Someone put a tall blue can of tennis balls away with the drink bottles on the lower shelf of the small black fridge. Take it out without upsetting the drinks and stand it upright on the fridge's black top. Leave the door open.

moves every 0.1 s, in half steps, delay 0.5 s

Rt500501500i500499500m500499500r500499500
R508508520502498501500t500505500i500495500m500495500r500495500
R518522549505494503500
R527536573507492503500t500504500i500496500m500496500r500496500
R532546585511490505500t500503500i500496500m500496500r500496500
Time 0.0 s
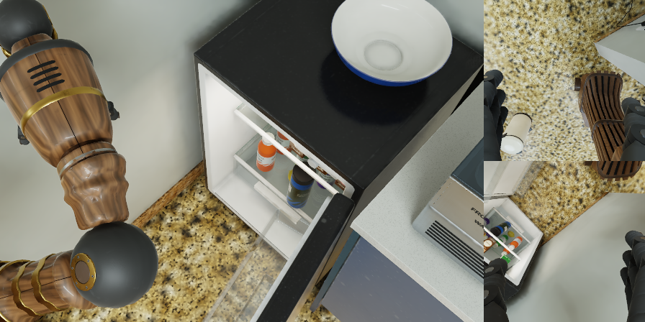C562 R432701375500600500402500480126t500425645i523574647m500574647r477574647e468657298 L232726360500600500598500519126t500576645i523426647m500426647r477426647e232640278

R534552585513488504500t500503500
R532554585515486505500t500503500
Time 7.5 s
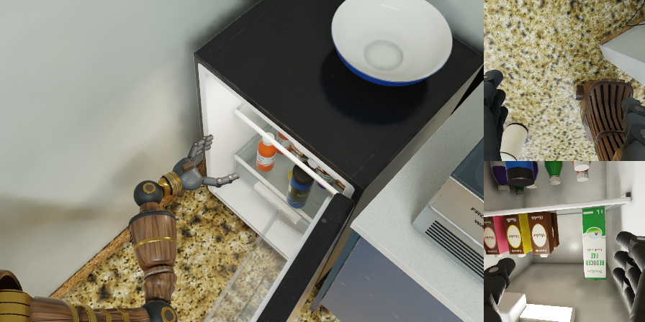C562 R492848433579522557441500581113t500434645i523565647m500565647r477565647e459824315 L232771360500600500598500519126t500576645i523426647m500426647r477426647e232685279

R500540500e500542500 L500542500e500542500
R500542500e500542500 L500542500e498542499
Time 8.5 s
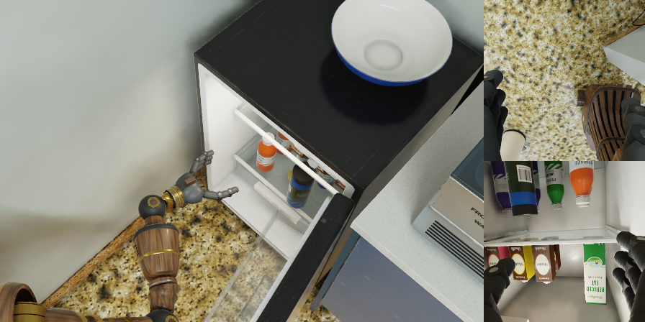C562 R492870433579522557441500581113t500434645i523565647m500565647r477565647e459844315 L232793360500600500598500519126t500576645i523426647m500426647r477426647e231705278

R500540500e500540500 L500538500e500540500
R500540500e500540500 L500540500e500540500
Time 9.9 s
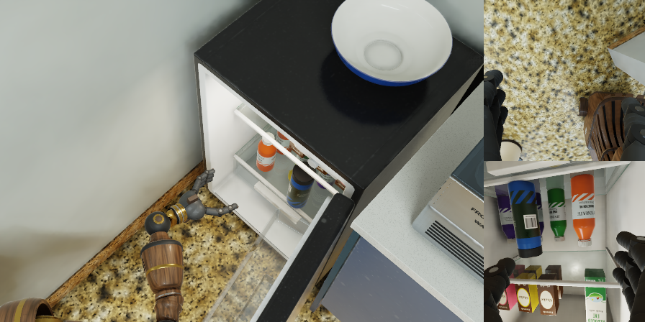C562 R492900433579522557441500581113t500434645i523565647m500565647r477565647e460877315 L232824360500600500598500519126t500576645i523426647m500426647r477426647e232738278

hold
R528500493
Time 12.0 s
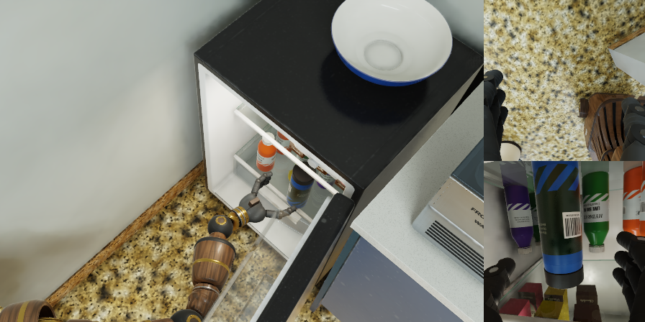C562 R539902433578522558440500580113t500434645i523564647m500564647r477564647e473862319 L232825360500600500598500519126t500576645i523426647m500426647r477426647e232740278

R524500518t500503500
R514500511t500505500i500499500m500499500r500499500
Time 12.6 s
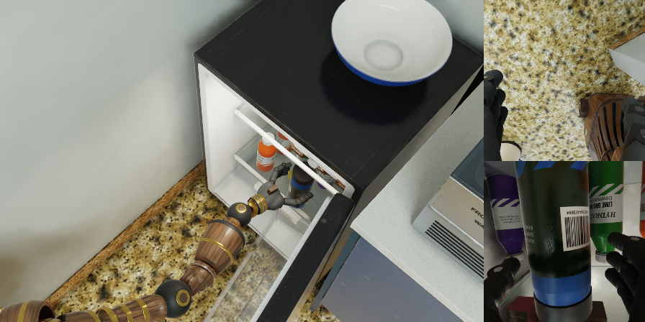C562 R553902443578522558440500580098t500440645i523555647m500555647r477555647e463864339 L232825360500600500598500519126t500576645i523426647m500426647r477426647e232740278

Rt500502500i500496500m500496500r500496500
Rt500509500i500488500m500488500r500488500
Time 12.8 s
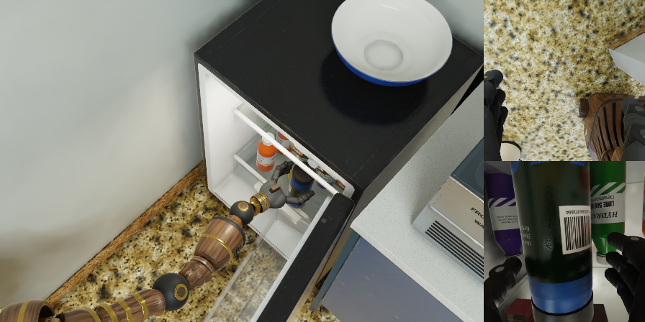C562 R554902444578522558440500580095t500442645i523555647m500555647r477555647e462862343 L232826360500600500598500519126t500576645i523426647m500426647r477426647e232740278

Rt500511500
Ri500488500m500488500r500488500
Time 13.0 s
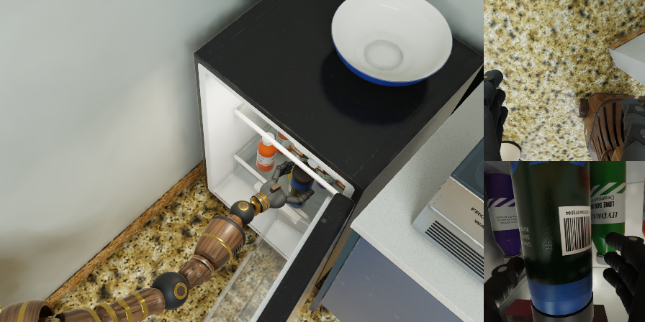C562 R554902444578522558440500580087t500447645i523552647m500552647r477552647e461862344 L232825360500600500598500519126t500576645i523426647m500426647r477426647e232740278

Rt500495500i500488500m500488500r500488500
Ri500488500m500493500r500500499
Rt500500499i500500499m500500499r500500499
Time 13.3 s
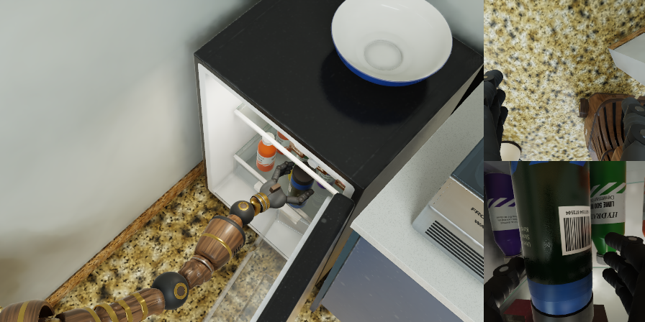C562 R555902444578522558440500580087t500446645i523551647m500551647r477551647e461862344 L232825360500600500598500519126t500576645i523426647m500426647r477426647e232740278

Rt500511500i500502500m500501500r500499500
Rt500520499i500502500m500497500r500494500
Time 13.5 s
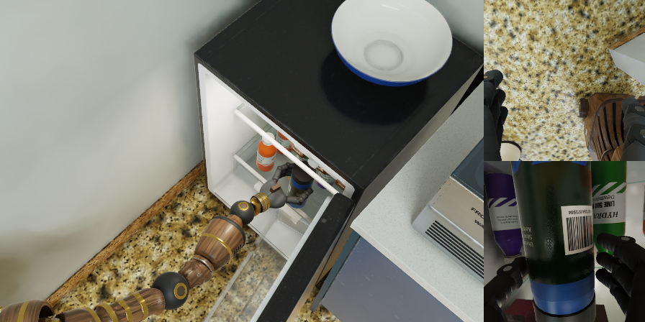C562 R555902444578522558440500580072t500452645i523542647m500542647r477542647e461862344 L232825360500600500598500519126t500576645i523426647m500426647r477426647e232740278

Rt500517499i500496499m500494499
Rt500516499i500489499m500489499r500489499
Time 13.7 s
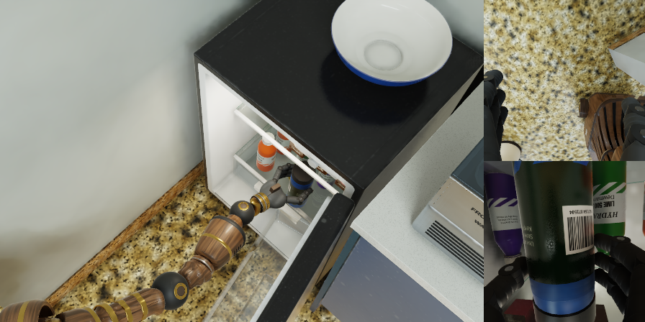C562 R554902444578522558440500580071t500448645i523536647m500537647r477538647e461862344 L232826360500600500598500519126t500576645i523426647m500426647r477426647e232740278

Ri500488498m500488498
hold
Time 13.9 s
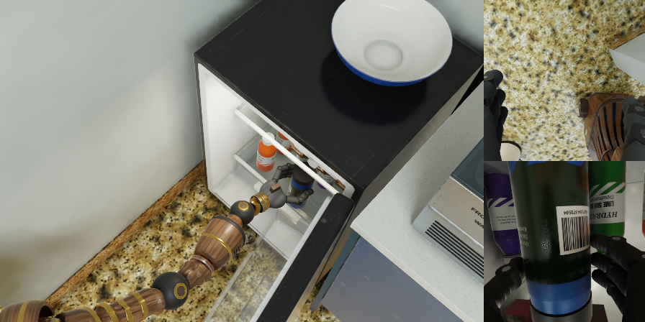C562 R554902444578522558440500580071t500448645i523536647m500537646r477539646e461862344 L232826360500600500598500519126t500576645i523426647m500426647r477426647e232740278

hold
R500482500i500491499
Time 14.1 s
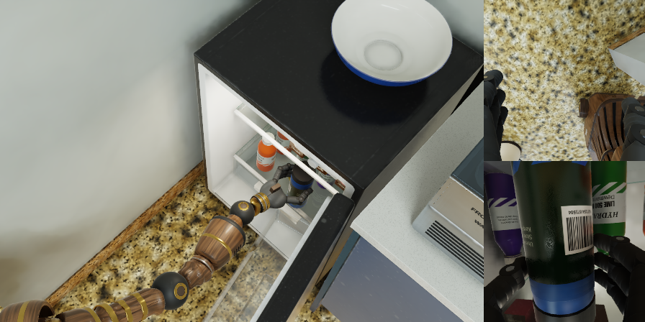C562 R555902444578522558440500580068t500453645i523539647m500539647r477539647e462862344 L232826360500600500598500519126t500576645i523426647m500426647r477426647e232740278

R495468496
R481464484501502498500
R460472472500504500500
R443482466500504500500
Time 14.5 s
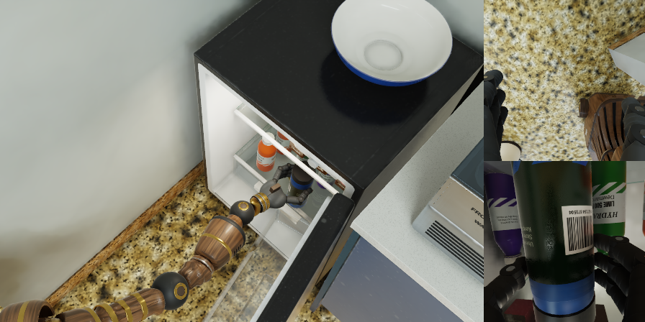C562 R554902444578522558440500580067t500453645i523537646m500538646r477538647e462862344 L232826360500600500598500519126t500576645i523426647m500426647r477426647e232740278

R424482465500506500500
R406484470500508500500
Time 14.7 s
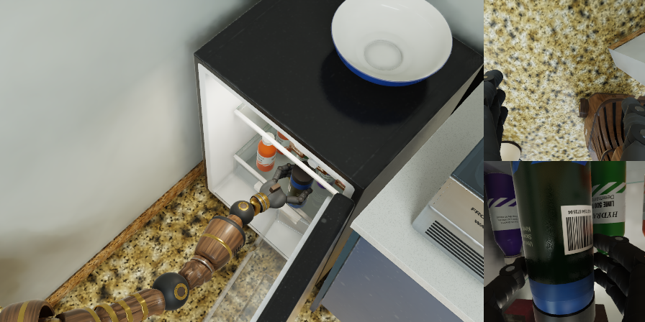C562 R554901444578522558440500580067t500453645i523537646m500538646r477538647e462862343 L232826360500600500598500519126t500576645i523426647m500426647r477426647e232740278

R398482477501510498500
R396482485501510498500
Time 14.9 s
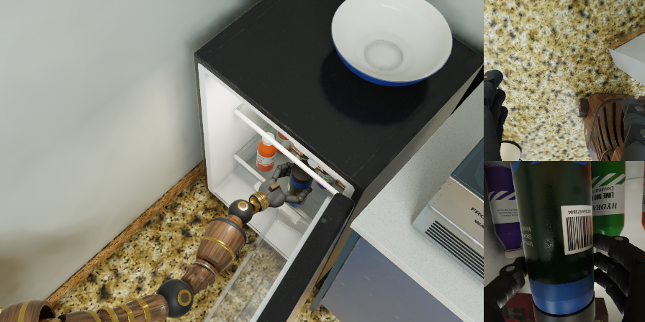C562 R553897443579522558441500581067t500453645i523537646m500538646r477538647e466862337 L232825360500600500598500519126t500576645i523426647m500426647r477426647e232740278

R394482489501510498500
R394476489501510498500
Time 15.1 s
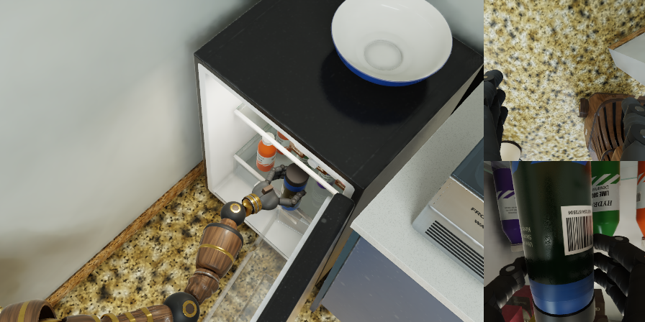C562 R547896439580523556442500582067t500453645i523537646m500538646r477538647e470862328 L232825360500600500598500519126t500576645i523426647m500426647r477426647e233740278

R398466490500508500500
R408448493501508498500
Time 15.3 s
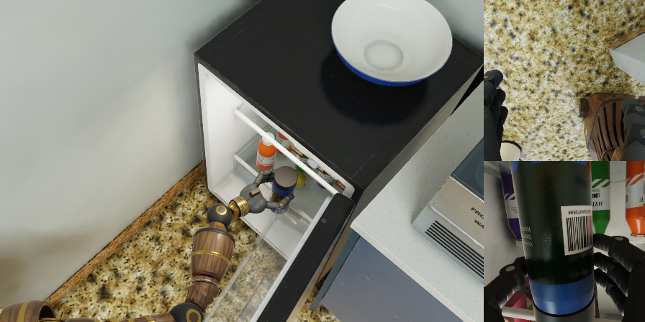C562 R536895435581523554445500583067t500453645i523537646m500537646r477538647e473861322 L232825360500600500598500519126t500576645i523426647m500426647r477426647e233740278

R425426495501508498500
R442408496
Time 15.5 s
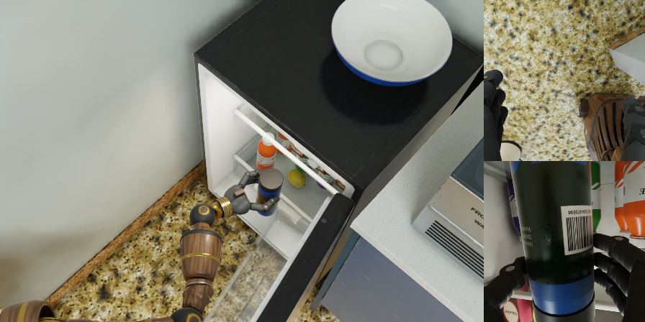C562 R522893433583523550448500586067t500453645i523537646m500537646r477538647e472864319 L232825360500600500598500519126t500576645i523426647m500426647r477426647e233740278

R460394496503504499500
R474386499
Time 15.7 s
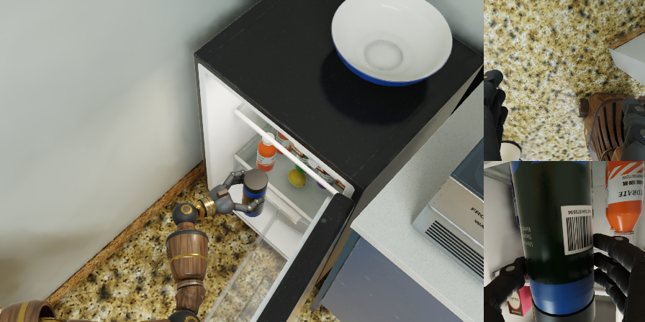C562 R510891432585523547451500587067t500453645i523537646m500538646r477538647e469867319 L232825360500600500598500519126t500576645i523426647m500426647r477426647e233740278

R487384500501502498500
R494386499
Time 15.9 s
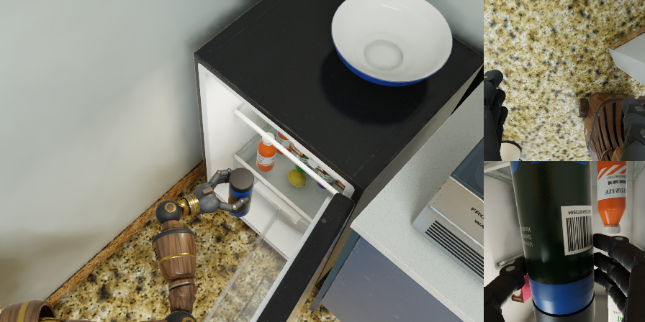C562 R503887431586523546453501588067t500453645i523537646m500537646r477538647e468869320 L232825360500600500598500519126t500576645i523426647m500426647r477426647e233740278

R498386499
R500386500
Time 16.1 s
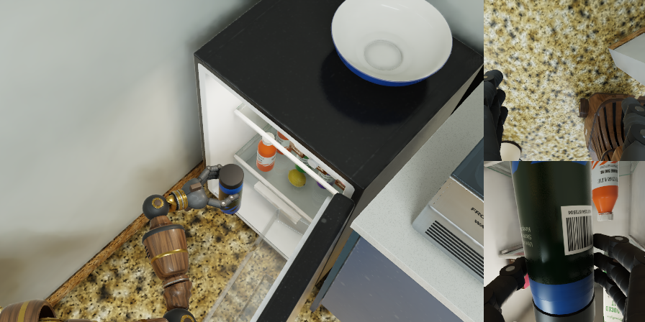C562 R495875430587523544455501589067t500453645i523537646m500538646r477538647e469866323 L232825360500600500598500519126t500576645i523426647m500426647r477426647e233740278

R500388500
R500388500
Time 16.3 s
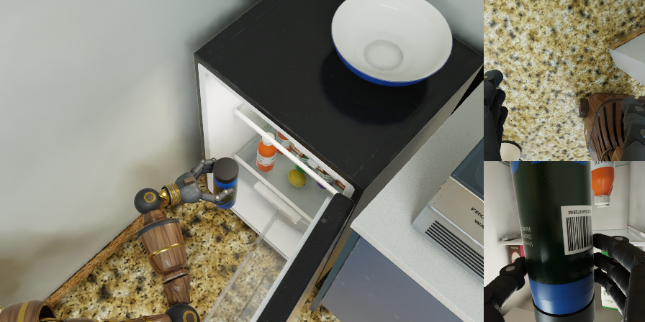C562 R493867430587523543456500590067t500453645i523537646m500537646r477538647e470864324 L232825360500600500598500519126t500576645i523426647m500426647r477426647e233740278

R500388500
R500388500
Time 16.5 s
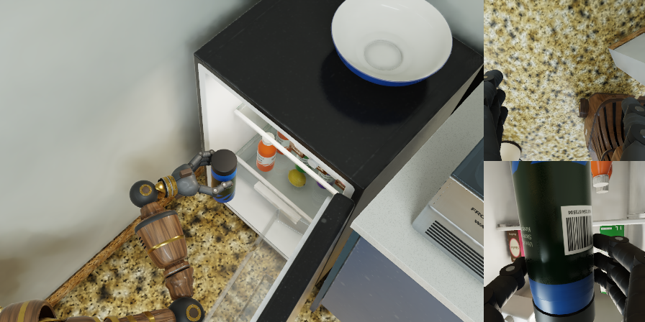C562 R492852430587523543456500590067t500453645i523537646m500537646r477538647e475854328 L232826360500600500598500519126t500576645i523426647m500426647r477426647e232740278

R501390498
R499390497
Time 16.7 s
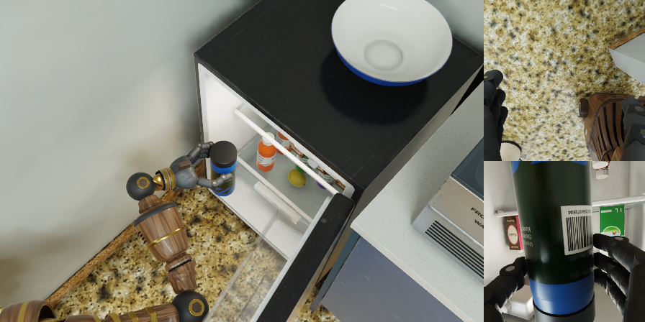C562 R492842430587523543456500590067t500453645i523537646m500538646r477538647e476851329 L232826360500600500598500519126t500576645i523426647m500426647r477426647e232740278

R498390499
R498388499
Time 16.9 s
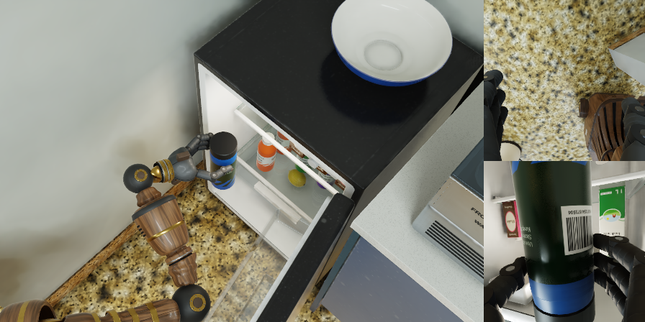C562 R492827430587523543456500590067t500453645i523537646m500538646r477538647e476846335 L232826360500600500598500519126t500576645i523426647m500426647r477426647e232740278

R500388500
R498388499
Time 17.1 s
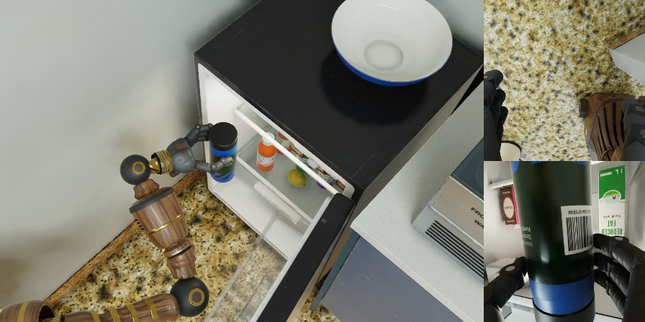C562 R492819430587523543456500590067t500453645i523537646m500537646r477538647e475845337 L232826360500600500598500519126t500576645i523426647m500426647r477426647e232740278

R498388499
R499388497
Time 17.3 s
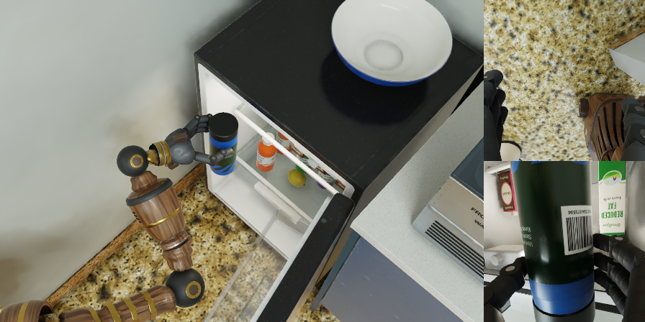C562 R492804430587523543456500590067t500453645i523537646m500537646r477538647e469845348 L232825360500600500598500519126t500576645i523426647m500426647r477426647e232740278

R499388497
R496388498
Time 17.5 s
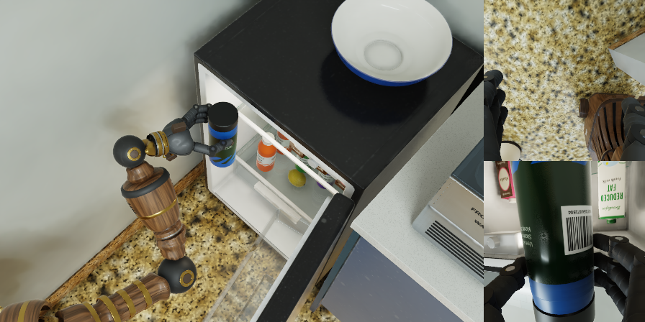C562 R492795430587523543456500590067t500453645i523537646m500538646r477538647e466845352 L232826360500600500598500519126t500576645i523426647m500426647r477426647e232740278

R496388498
R499390497
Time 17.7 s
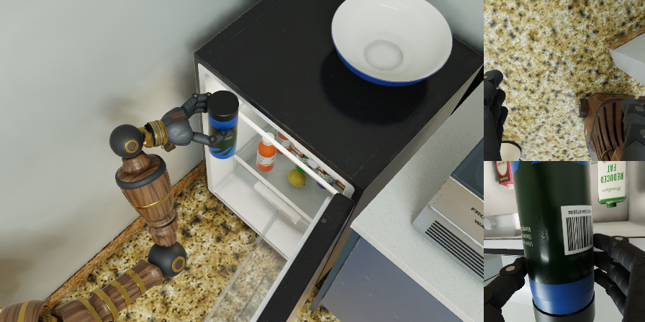C562 R493783430587523543456500590067t500453645i523537646m500537646r477538647e459841362 L232825360500600500598500519126t500576645i523426647m500426647r477426647e232740278

R499396497
R496408498
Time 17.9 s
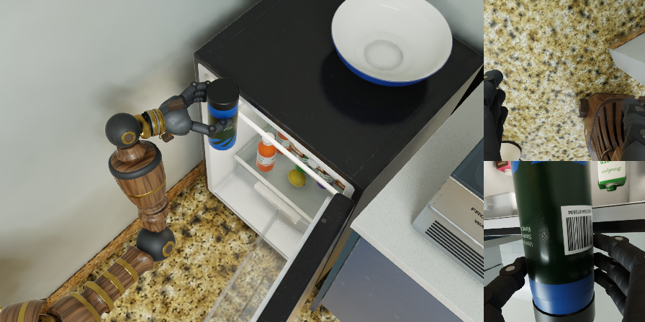C562 R493768430587523543456500590067t500453645i523537646m500537646r477538647e448831374 L232826360500600500598500519126t500576645i523426647m500426647r477426647e233740278

R496424498
R499446497
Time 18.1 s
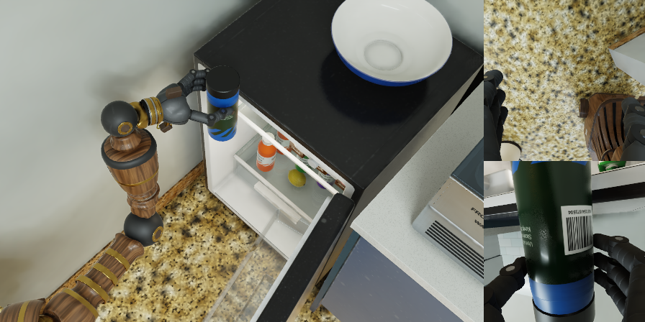C562 R492757430587523543456500590067t500453645i523537646m500538646r477538647e441822380 L232826360500600500598500519126t500576645i523426647m500426647r477426647e233740278

R499474497
R500492500
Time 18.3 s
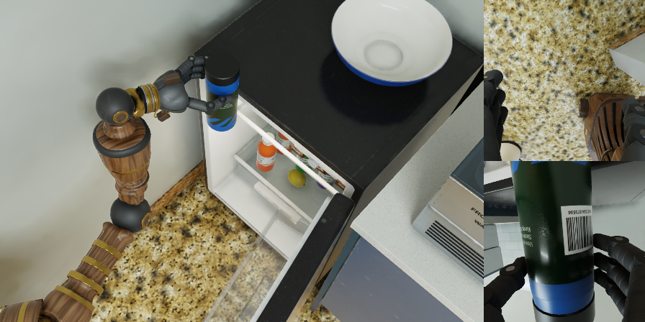C562 R493748430588523543456500590067t500453645i523537646m500538646r477538647e438816381 L232826360500600500598500519126t500576645i523426647m500426647r477426647e233740278

hold
hold
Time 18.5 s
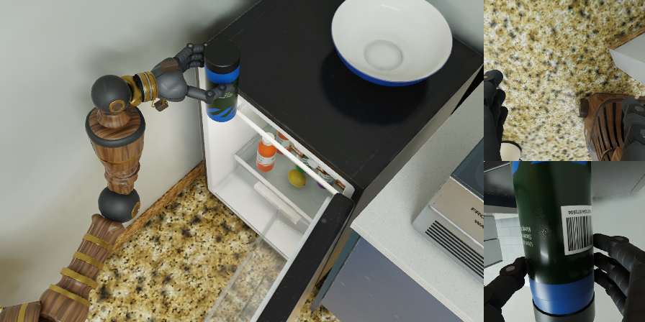C562 R492738430588523543456500590067t500453645i523537646m500537646r477538647e432807383 L232826360500600500598500519126t500576645i523426647m500426647r477426647e233740278

hold
hold
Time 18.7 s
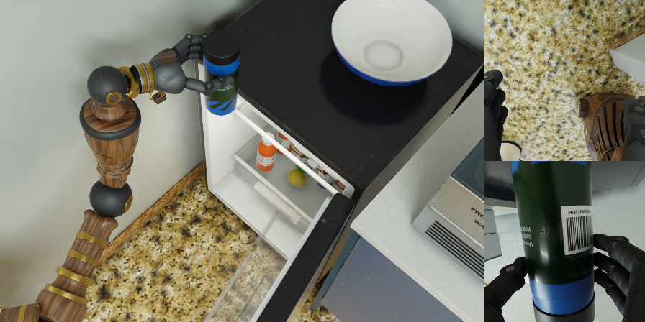C562 R492732430588523543456500590067t500453645i523537646m500537646r477538647e430800383 L232826360500600500598500519126t500576645i523426647m500426647r477426647e233740278

R499496497
hold
